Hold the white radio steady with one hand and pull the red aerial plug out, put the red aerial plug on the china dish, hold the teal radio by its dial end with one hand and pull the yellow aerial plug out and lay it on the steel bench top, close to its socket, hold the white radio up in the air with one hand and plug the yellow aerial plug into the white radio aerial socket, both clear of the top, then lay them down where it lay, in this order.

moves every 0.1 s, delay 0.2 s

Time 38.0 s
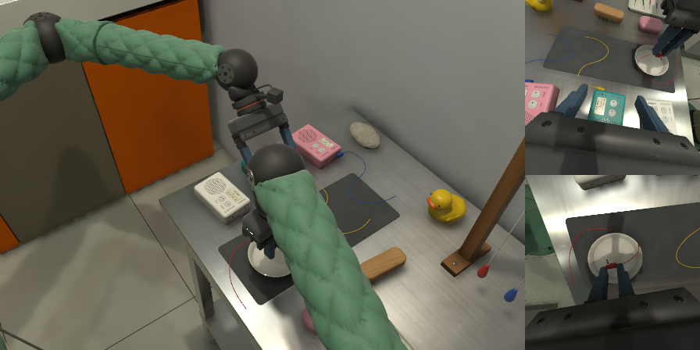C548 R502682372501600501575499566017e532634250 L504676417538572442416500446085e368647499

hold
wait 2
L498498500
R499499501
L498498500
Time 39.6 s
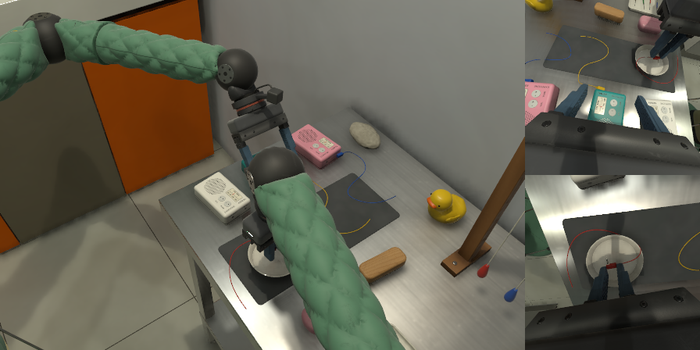C548 R502686372501600501576499566017e532636250 L504676417538572442416500446085e368647499

R499502500
R499500500500500500510
hold
hold
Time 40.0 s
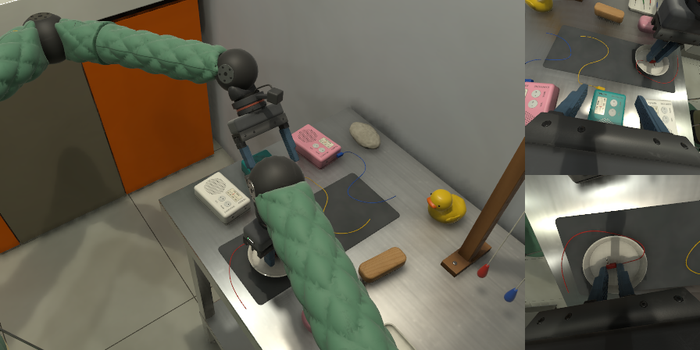C548 R502690372501600501576499566017e532638250 L504676417538572442416500446085e368647499

hold
hold
hold
hold
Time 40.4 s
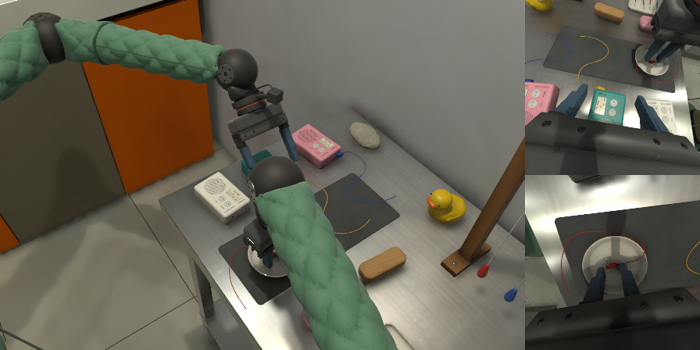C548 R502690372501600501576499566027e532638250 L504676417538572442416500446085e368647499

hold
R499492500
R499484500
R500474505502500499500
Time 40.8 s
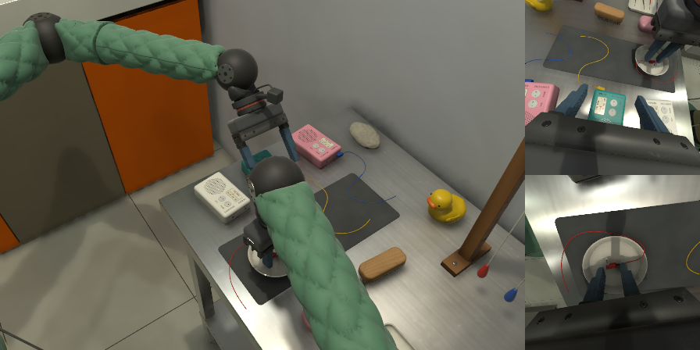C548 R502690372501600501576499566027e532638250 L504676417538572442416500446085e368647499

R502469513503501498500
R506476529507503496500
R509488544510504494500e502499531
R511496555512505493500e503502536
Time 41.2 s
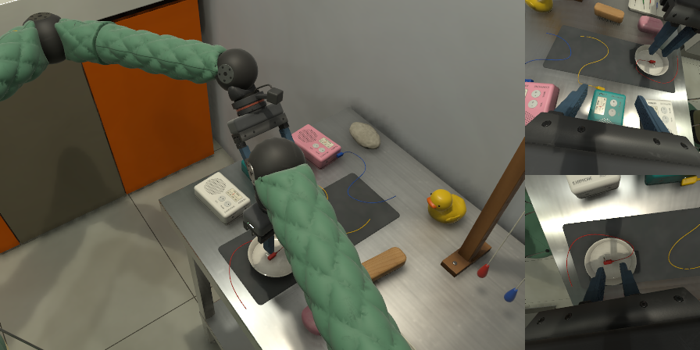C548 R503680376503600504576496565027e532635252 L504676417538572442416500446085e368647499

R511498557513505493500 Le504502499
R511501555513505493500
R510499549513504493500
R507503534509503495500
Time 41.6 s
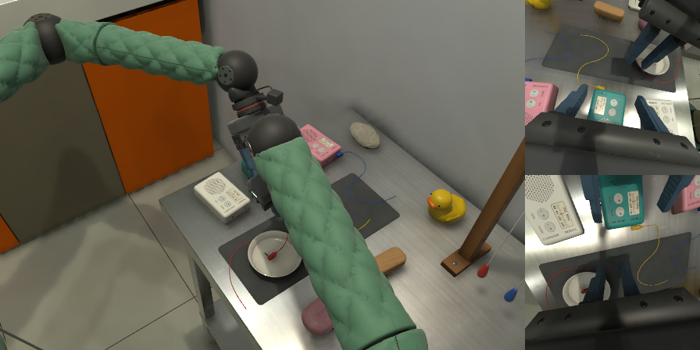C548 R508679398513597519579478557027e533634264 L504677417537572442416500446085e368647499

R505503522506502496500
R502503510504501498500
R500502503
hold
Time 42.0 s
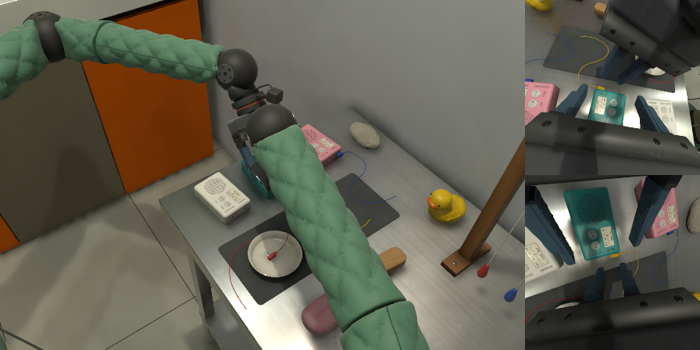C548 R511680411520594529579467551027e533636274 L504676417538572442416500446085e368646499

hold
hold
hold
R500499499
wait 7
R500501500 L499501499
R501504501 L499505499
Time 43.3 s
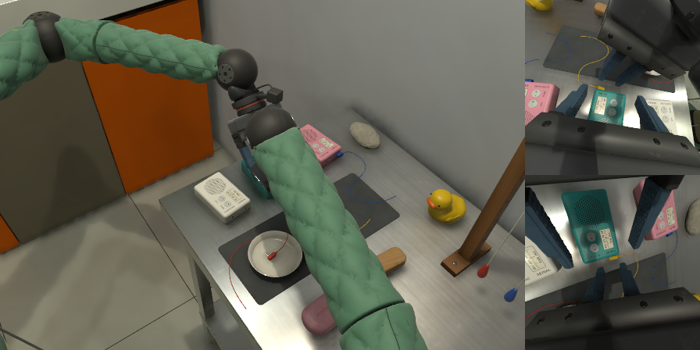C548 R511680411520593530579467551027e533637274 L504676417538572442416500446085e368646499

R502508504500500499500 L500514499
R504511506 L500522499
R503512506500500499500 L500526499
R503509504 L500521499
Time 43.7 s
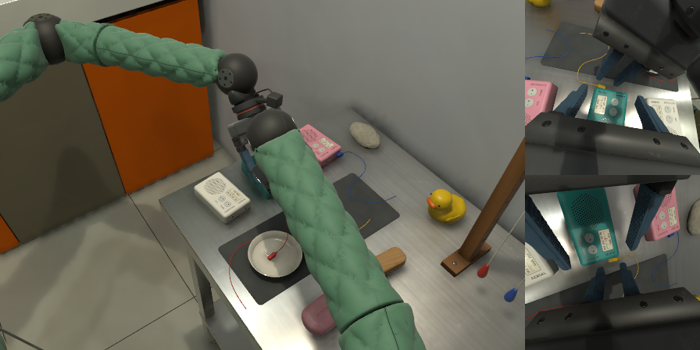C548 R512683413521593530579466551027e533638274 L504680417538572442416500446085e368648499

R501505502 L500513499
L500505499
L500500499
R500499499
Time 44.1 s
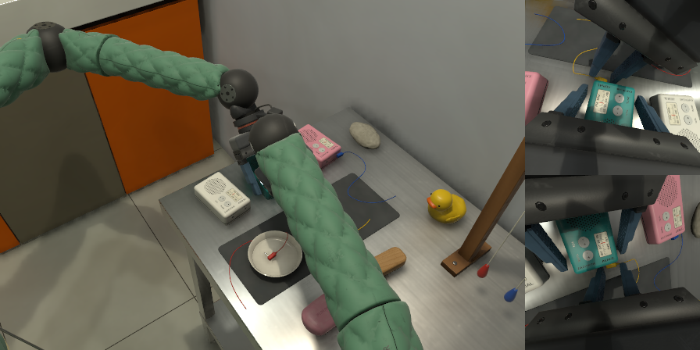C548 R513687414521593530579466551027e533640276 L504689417537572442416500446085e367652498

R500499499501500499473 L499499499499500500460
L499498499499500500460
R499498499500500500500 L500498499500500500460
L500498499501500500460
L500499499500500500490
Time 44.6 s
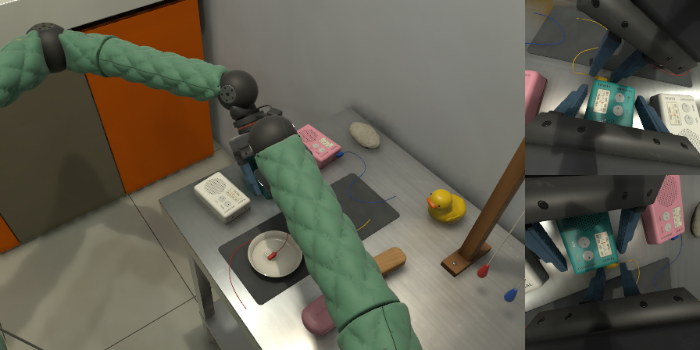C548 R513687414522593530579465551027e533641276 L504689417537571441416500446076e367653498

L500499499500500500490
R500498499 L500499499500500500490
R500498498
R502498496
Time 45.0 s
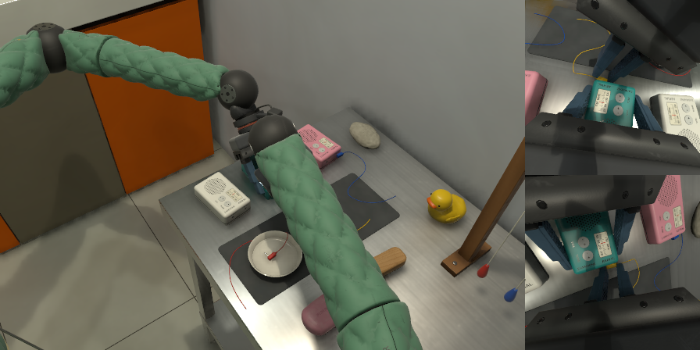C548 R513687414522593530579465551017e533641276 L504689417538571441416500446070e367653498

R504498492
R506498490 L499499500
R507498489
R505498491
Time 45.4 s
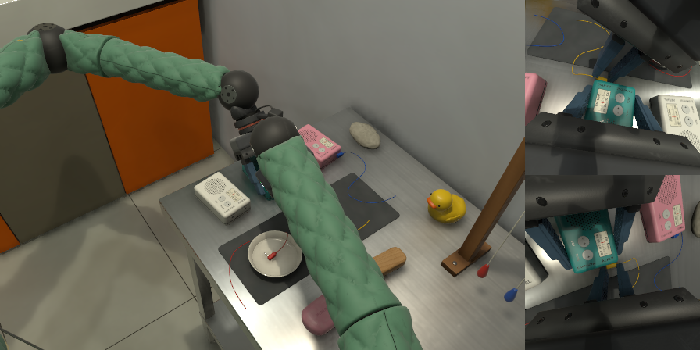C548 R514687413521593531579465551017e533641275 L505689416537571441416500447070e368653498

R502499495
hold
hold
R499498499
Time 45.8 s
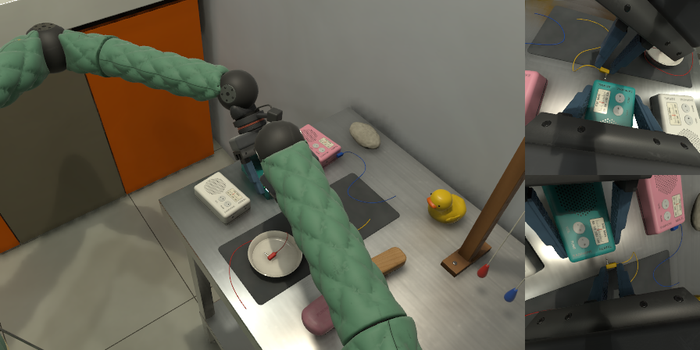C548 R516687410522593530579465551017e533641271 L504689417537571441416499446070e367653498

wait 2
R500500499499500503500 L500499499501500500515
R500502499497500506500 L500498499
R500505499495500511500 L500497499
R499506500493500515500e499506510 L499493499e505498499
R499506500493500517500 L499481499e505492500
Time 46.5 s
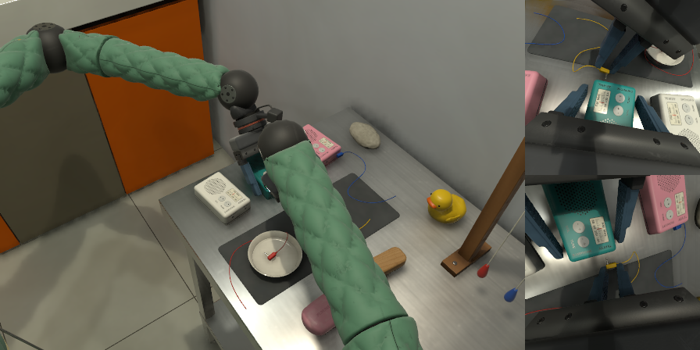C548 R516688410518594528580469551017e533641272 L504689417537572441416500446085e367653498

R499504499493500516500 L498469499e504487501
R499503498495500512500 L491469496501499500500
R499502499496500508500 L480476493502498501500
L465488490503495502500
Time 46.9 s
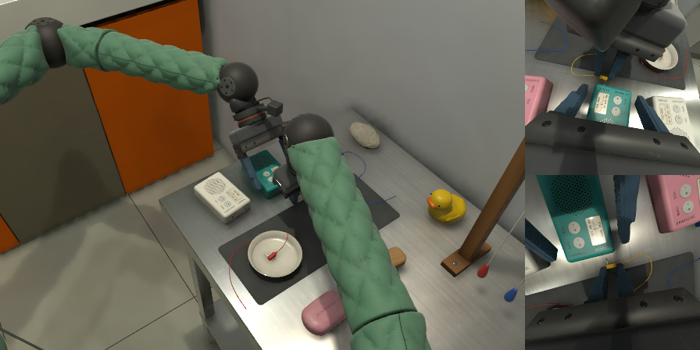C548 R516691410497598519584493553017e533643275 L504682417537572441416500446085e367649499

R499499499499500501510 L455496487503494503500
R499499499 L450500485504493503500
L451501485504494503500e470490506
L461501488503495503500
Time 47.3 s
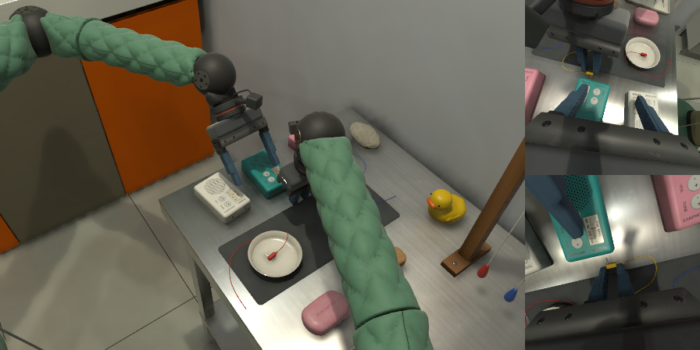C548 R515691410489598516585501553017e533644276 L492677414539575446419500441085e358644501

R500498499 L476500492502497502500
R501494499498500498500 L488501496
R500489498495500496500
R499482498491500493500 L499499499
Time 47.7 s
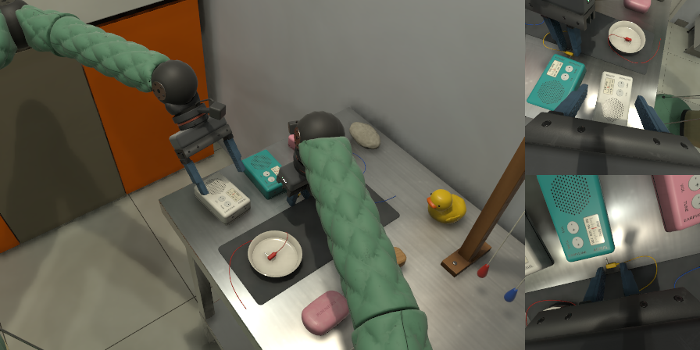C548 R515691410489598516585501553027e533644276 L476677410541578453424500435085e348640504

R499479497489500492500
R499482497491500494500
R499490498495499497500
hold
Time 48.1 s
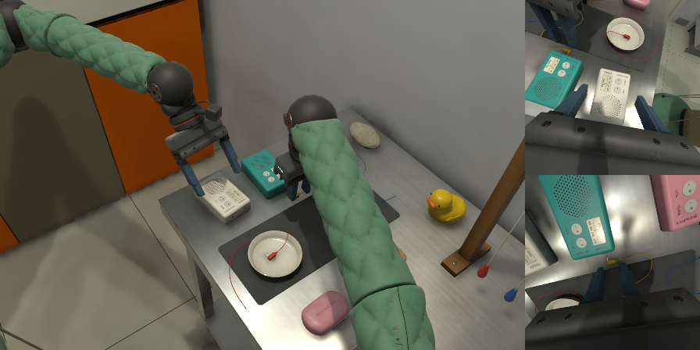C548 R515686410497600505585500553027e533638282 L475678409540579453424500435085e347640504

hold
hold
R499499499 L499498499
hold
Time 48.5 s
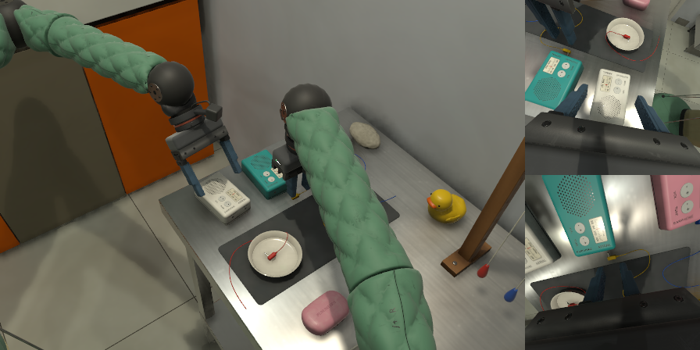C548 R515684410500600500584500554027e533635285 L475678409540579453424500435085e347640504

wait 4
R500498498 L501499498
hold
hold
R500499499 L500498498
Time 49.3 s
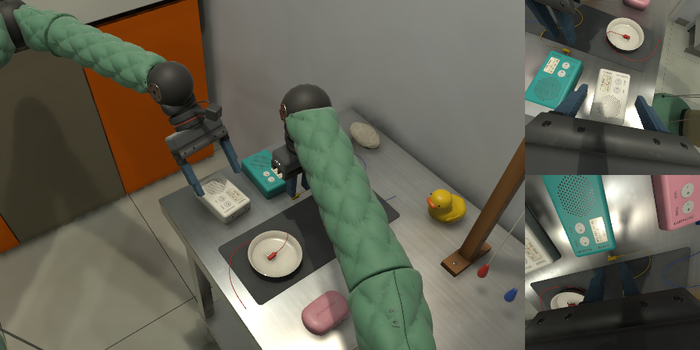C548 R515684409500600500584500554027e533635284 L475677409540579453424500435085e347640504

hold
L500499498
R500501499 L500502499
R500505500 L499506499
R499510500 L499514499
R499513501500499499500 L499522499500499501500
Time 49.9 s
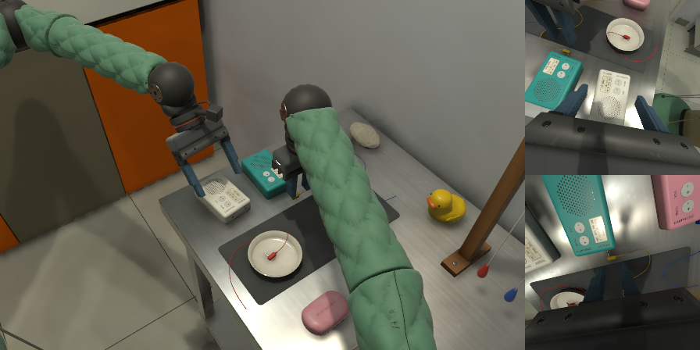C548 R515684409500600500584500554027e533635284 L475678409540579453424500435085e348640504

R499514501 L499524499
R500511501 L498521499
R500506500e499504505 L498514498
L499505498
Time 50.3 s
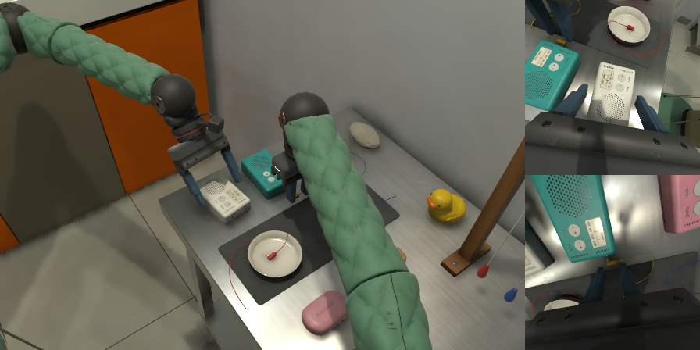C548 R515689410501600500584500555027e532638285 L475686409540579453424499434085e347644503

R499498499
L500499499
R500499499500500500473 L500499499500500500460
R500499499 L500499499500500500460
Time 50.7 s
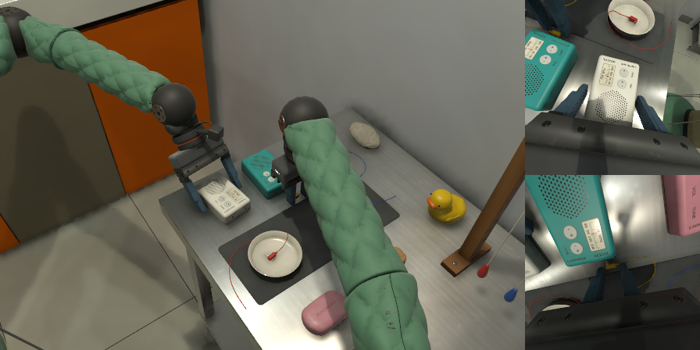C548 R515691410501600500584500555027e532638285 L474690409540579453424500434085e347646503

L500499499500500500460
L500499499500500500490
L500499499500500500490
L500499499500500500490
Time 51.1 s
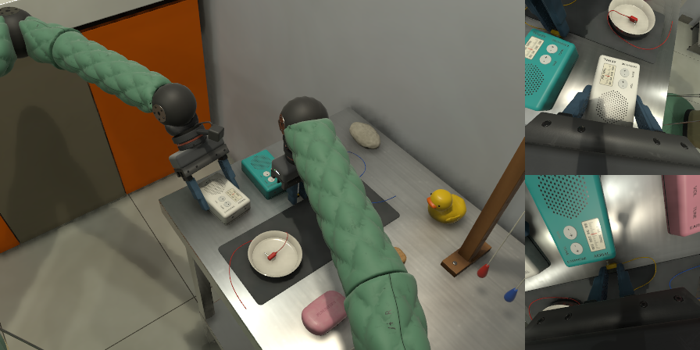C548 R515691410501600500584500555017e532638285 L474690409540579453425499434070e347646503

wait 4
R500495499 L499496498
R500489499 L499492498
R499477499 L500483499e505492500
R497468497 L500476499
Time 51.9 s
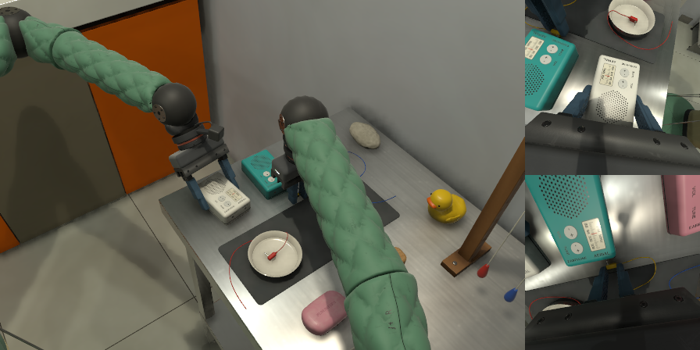C548 R515691410501600500584500555017e532638285 L474690409540579453425499434070e347646503

R492463492500498500500 L500471499
R485464487500497500500e501484496 L499471499
R475474479500496500500 L500476499
R467484472501494499500 L500483499
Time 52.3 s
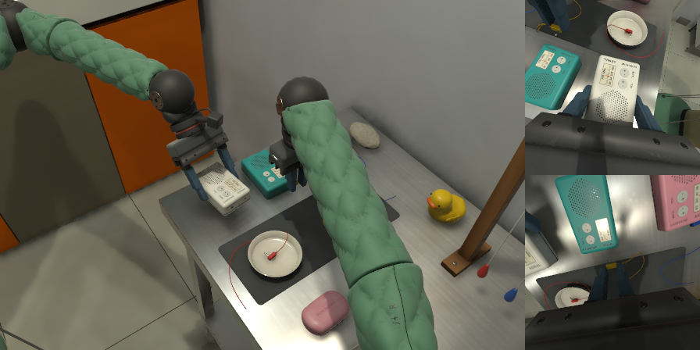C548 R513678409501600500583499556017e533633285 L474681409540579453425499434070e347642503

R464494470501494499500 L500491499
R466497473500494500500
R473500482 L500498499
R481499491500497500500
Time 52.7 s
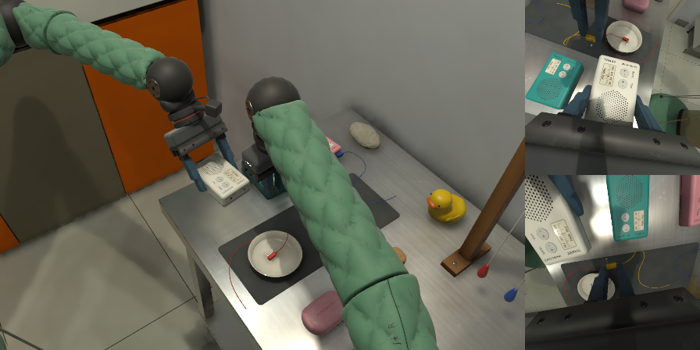C548 R500672399502600501578497562017e533630278 L474675409540579453425499434070e347639504

R489499498
R494499501e500500506
R497499501
hold
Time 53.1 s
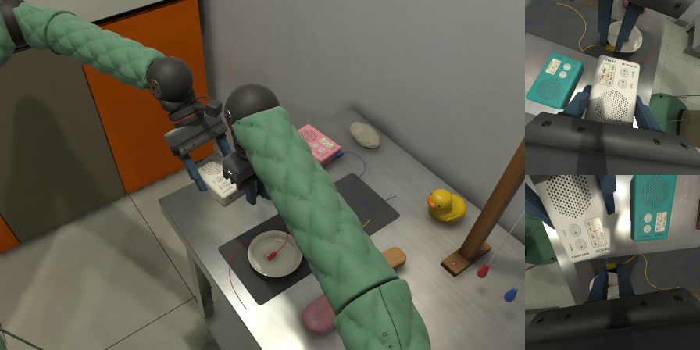C548 R493673396502600501576497565017e533630277 L474675409540579453425499434070e347639504

hold
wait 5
R499499500
R499498501
R499498502
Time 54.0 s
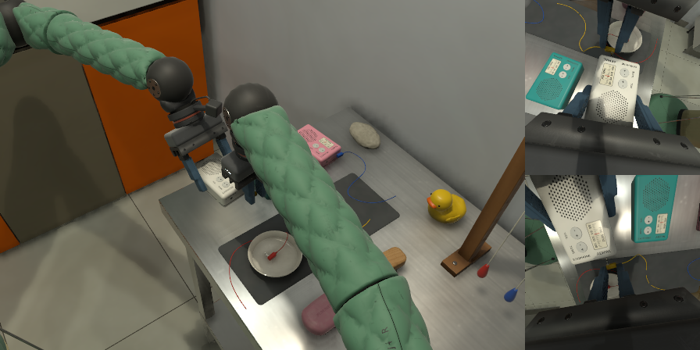C548 R493673396502600501576497565017e533629277 L474675409540579453424499434070e347639504

R499498502
R497499503
R495499504
R494499505
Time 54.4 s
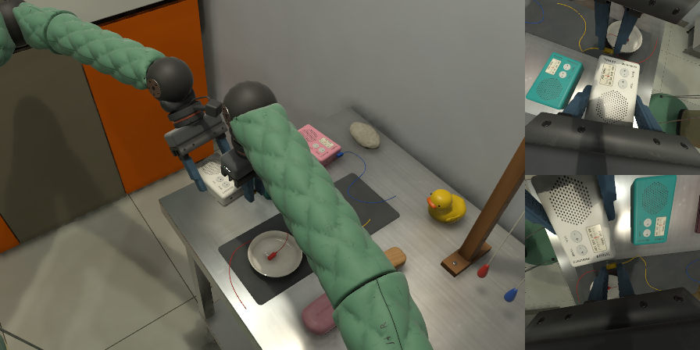C548 R492673398502600501576497565017e533629279 L474675409540579453425499434070e347639504

R492499505501501501500
R492500505
R492500505501501502500
R492500504
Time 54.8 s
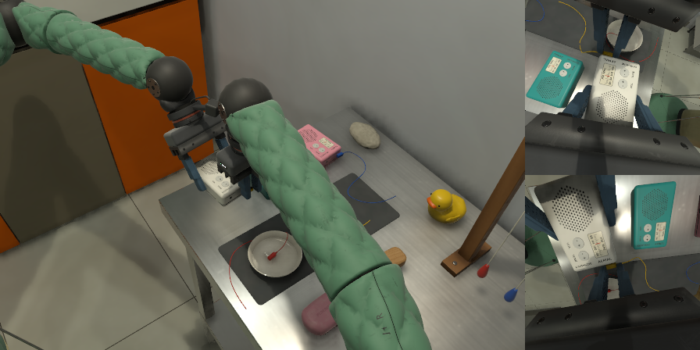C548 R491673400502600501577497564017e533629281 L474675410539579454425499434070e347638504

hold
R496499501
R498499500
R500498498501499500500
R502498496500498500500
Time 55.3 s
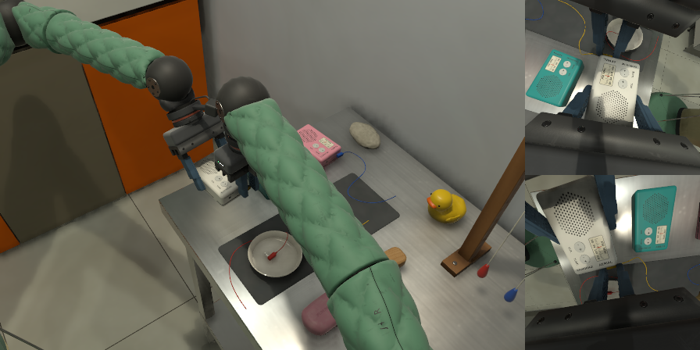C548 R490673401502600501577498564017e533630283 L474675410539580454425499434070e347638504

R502498496
R502498497 L501498498500500499500
hold
hold
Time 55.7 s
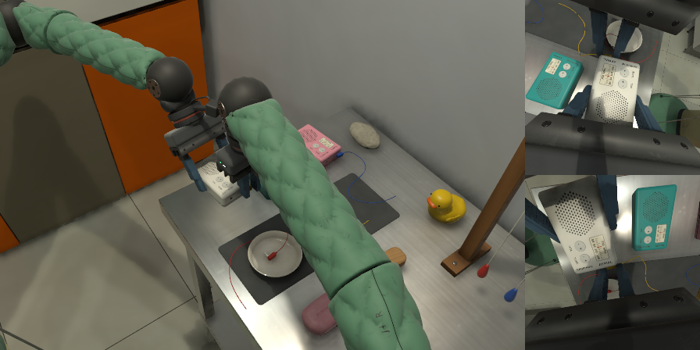C548 R490673400502600501576498565017e533630282 L474675409540579453424499434070e348639504

R500499498500500499500
hold
hold
hold
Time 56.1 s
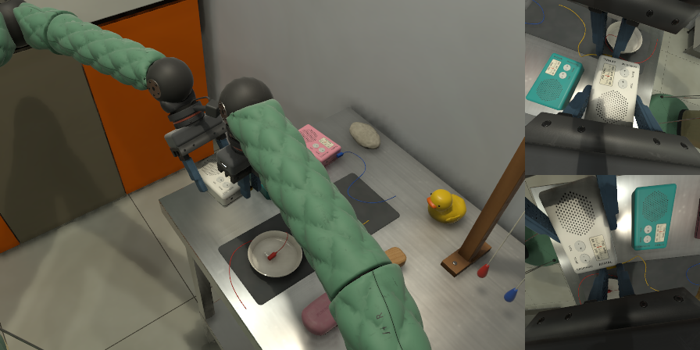C548 R491672400502600501576498565017e533630282 L475675409540579453424500435070e348639504

R500499499500500500510
hold
hold
R500498498
R501494498
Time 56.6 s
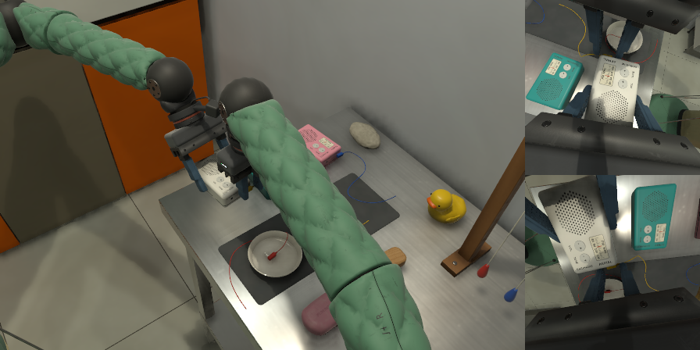C548 R491673400502600501576498565027e533630282 L475675409540579453425500434070e348639504

R502488496
R506482492 L499503499
R512479484 L499510499
R520477477e501490477 L500518498
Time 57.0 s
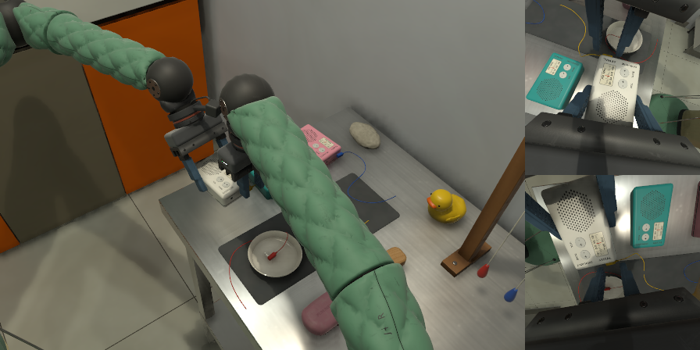C548 R491670399502600501576498565027e533629281 L475675409540579453425500434070e348639504

R524478472e501490470 L500521498e502511499
R523480473 L500523499
R517484480 L500518499
R509492488 L499517499
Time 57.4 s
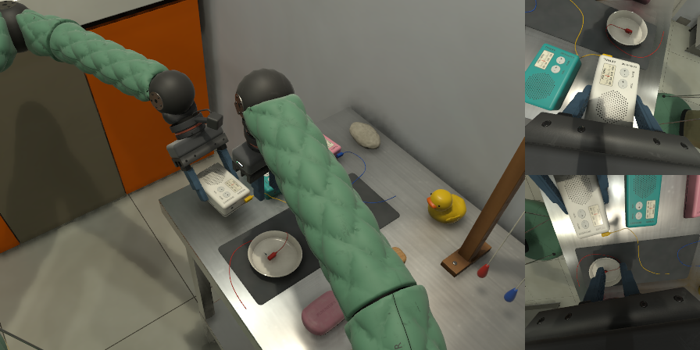C548 R499661390502600501576498565027e533625271 L475683409540579453425499434070e347642503

R504496495 L499511499
L499506499500499500500
hold
L500499499
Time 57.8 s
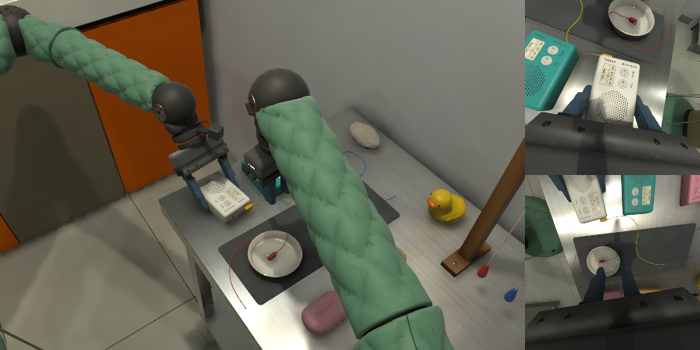C548 R503659386502600501576498565027e533623265 L474690409540579453425499434070e347645503

hold
L500499499500500500515
hold
hold
hold
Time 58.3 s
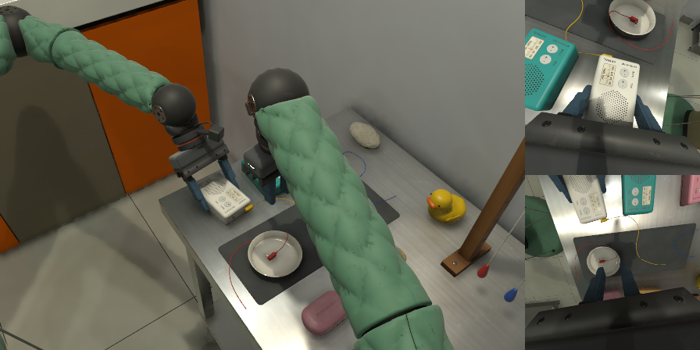C548 R503659386502600501576498565027e533623265 L475690409540579454425499434070e347645503

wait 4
L500493499
L499485499
L499471499
L498459501
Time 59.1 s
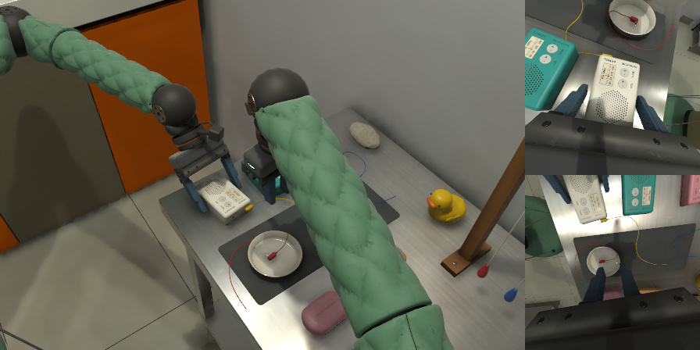C548 R503659386502600501576498565027e533623265 L475690409540579453425499434085e347645503

L493452507e495479502
L488454512
L487465513
L491478509
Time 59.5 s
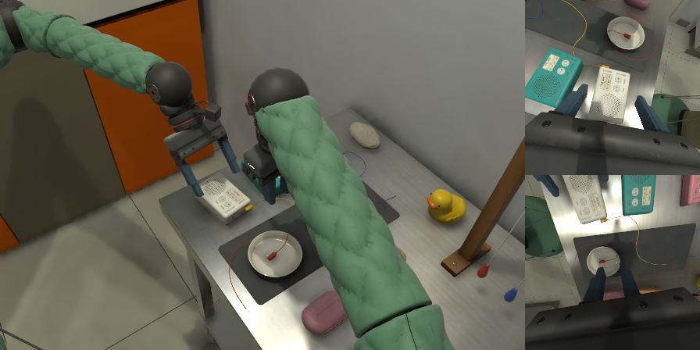C548 R503659386502600501576498565027e533623265 L473675410540579454425499434085e346639504

L496489504
R500499499 L499496500
hold
hold
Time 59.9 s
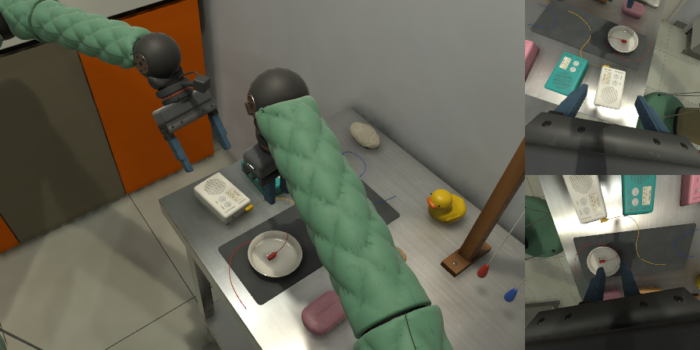C548 R503659386502600501576498565027e533623265 L470665415540579454425499434085e340635505

hold
hold
hold
hold
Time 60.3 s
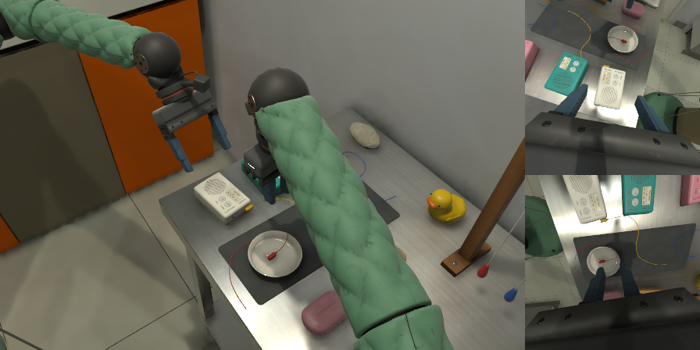C548 R503659386502600501576498565027e533623265 L470665415540579454425499434085e340635505

hold
hold
hold
hold
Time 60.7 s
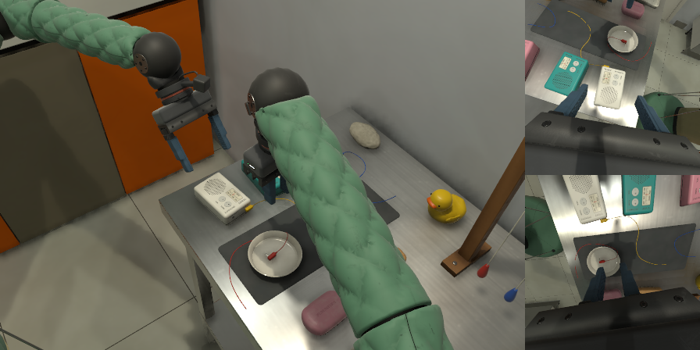C548 R503659386502600501576498565027e533623265 L470665415540579454425499434085e340635505

done
